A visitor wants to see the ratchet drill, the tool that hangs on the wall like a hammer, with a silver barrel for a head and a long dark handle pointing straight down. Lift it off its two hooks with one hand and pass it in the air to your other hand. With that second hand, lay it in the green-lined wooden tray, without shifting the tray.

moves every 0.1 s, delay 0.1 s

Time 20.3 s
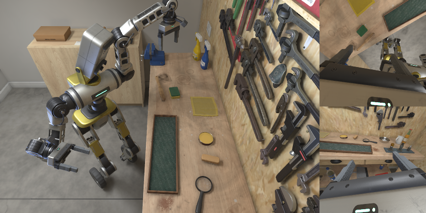C545 R416702368596521483492464407110e350755405 L510640510500600500430500428110e449620492

hold
L505500498500499499500
L512499496500496499460
L524499493500492497460
L535498489500488495471
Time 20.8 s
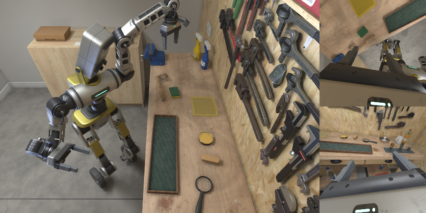C545 R416702368596521483492464407110e350755405 L514640508502600500434501425070e451620491

L540499488500485494500e529506500
L538501489500484494500e527506501
L534502491500483494500
L530503493501482494500
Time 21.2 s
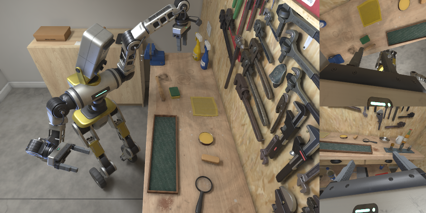C545 R416702368596521483492464407110e350755405 L530640504510600502452506412052e463623491

L526504495501482494500
L523505496501482494500
L521505497502483494500
L520506498503483493500
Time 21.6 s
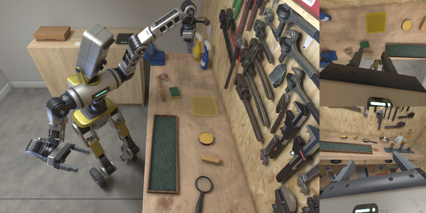C545 R416702368596521483492464407110e350755405 L542642501518598509481512402052e473628488

L519506499503483493500
L517506499504484492500
L517505500504484491500
L517505500504485490500e508516482
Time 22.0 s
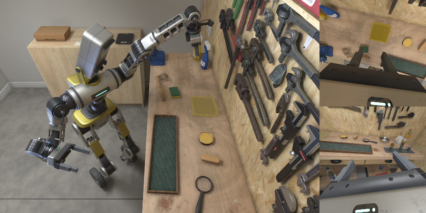C545 R416702368596521483492464407110e350755405 L550645501526595519508518402052e476632483

L518505500504486489500e515527474
L518504500505488488500e521537471
L518502499505491486500e521539475
L517499498505493484500e518539479
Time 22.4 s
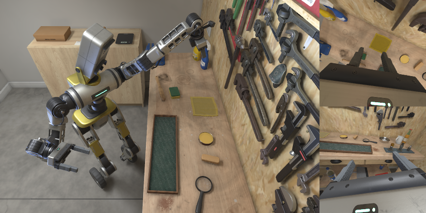C545 R416702368596521483492464407110e350755406 L557646501536588530527521406052e482642475

L517496498505496483500e511532483
L517494497504500482500e501523484
L516493496502504482500
L515491496502506482500
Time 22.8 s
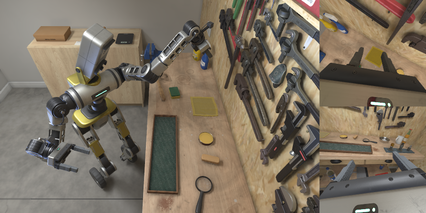C545 R416702368596521483492464407110e350755405 L564645500556575536536518408052e486655467

L515491496501507483500
L514490495500508484500
L513489494499510484500
L511489493499511485500
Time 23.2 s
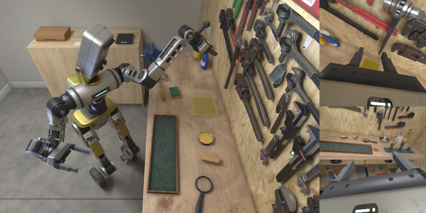C545 R416702368596521483492464407110e350755405 L571640498577557529529510405052e483660461

L511489493498512486500
L511489493498512486500
L510488494498512486500
L509489493498512487500
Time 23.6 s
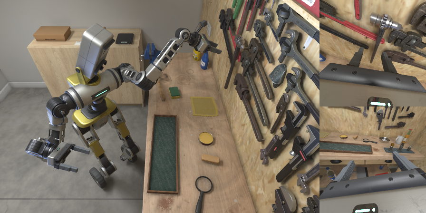C545 R416702368596521483492464407110e350755405 L576636495591540513513503401052e480661459

L507491495498509489500
L505494497499506492500
L503497498500504496500
L501498499
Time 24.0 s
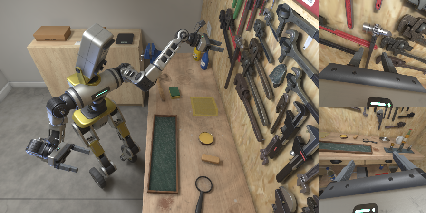C545 R416702368596521483492464407110e350755405 L578632493597526500500500400052e479661458

hold
L500500500
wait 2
L505502500
L511503500
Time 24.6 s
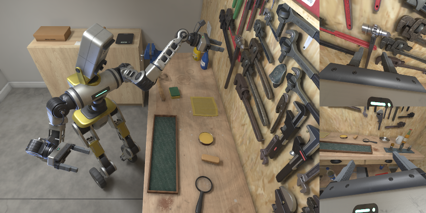C545 R416702368596521483492464407110e350755405 L579632493597526500500500400052e479661458

L519506501
L525507501500499500500
L528508501
L527508500
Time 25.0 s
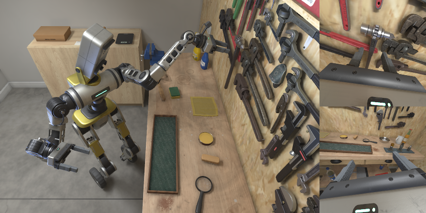C545 R416702368596521483492464407110e350755405 L589635493597526501501500400052e485662462

L522506500
L518505500
L516504500
L514504501
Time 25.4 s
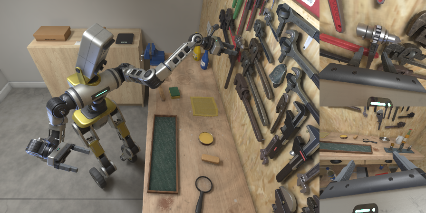C545 R416702368596521483492464407110e350755405 L598637493597526501501500400052e491663466

L510503500
L506501500
hold
hold
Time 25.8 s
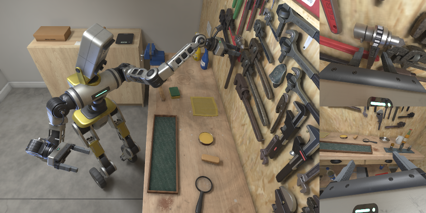C545 R416702368596521483492464407110e350755405 L601638493597526501501500400052e493663468

L500500500500500500484
hold
hold
hold
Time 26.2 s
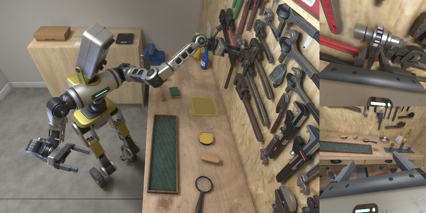C545 R416702368596521483492464407110e350755405 L601638493597526501501500400036e493663468

L500500500500500500464
hold
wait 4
L500498500
L499496500500500501500
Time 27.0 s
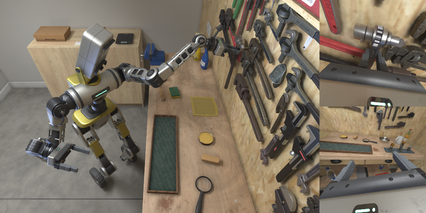C545 R416702368596521483492464407110e350755405 L601638493597526501501500400020e493663468

L499491500499500502500
L497486500
L492482501500500500500
L486483500501500500500
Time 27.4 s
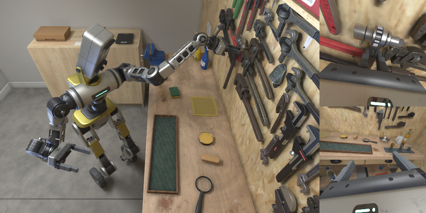C545 R417702368596521483492464407110e350755405 L601636493595530501501500400020e493660470

L479485499500500500500
L475490499
L472492499499501499500
L473496498499503500500
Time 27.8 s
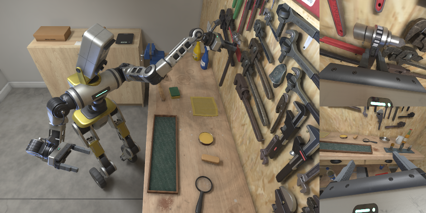C545 R417702368596521483492464407110e350755405 L594633493595532501501500400020e489658467

L474501496498508499500
R500500501 L475506493497512497500
R505498504501497500500 L476508492495515497500
R513496508501494501460 L476509491494517497500
